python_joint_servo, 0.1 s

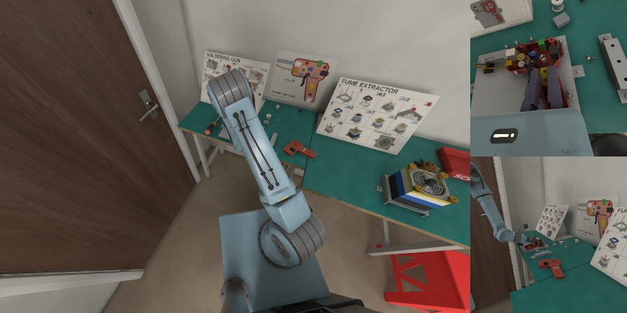R joints -25 51 -19 124 -154 57 -7, 606 -18 52, 76 -47 -45, -53 -85 0, 13. Torso joints 511. Head -9 55. Camera 11 174 688, 57 -9 -82, -15 -99 0
arm.servo_j([-0.441, 0.897, -0.326, 2.168, -2.680, 0.994, -0.128])
arm.gripper.move(0.013)
torso.move(0.511)
head.move(-0.149, 0.960)

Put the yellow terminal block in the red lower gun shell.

arm.servo_j([-0.438, 0.902, -0.325, 2.168, -2.695, 1.000, -0.123])
arm.gripper.move(0.000)
